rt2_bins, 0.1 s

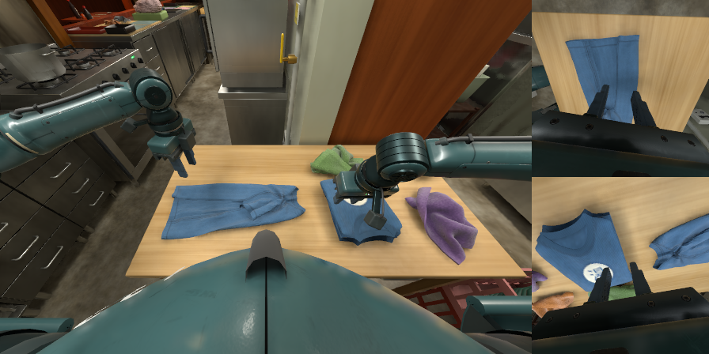R 370 -208 918, 28 0 -96, -2 100 0, 34. L 454 219 954, 0 0 -100, 98 -20 0, 40. Base. Head 0 49. Camera 107 0 1306, 66 0 -75, 0 -100 0

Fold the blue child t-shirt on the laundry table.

0 128 135 126 128 127 129 177 131 120 126 128 128 119 170 128 128 128 128 128
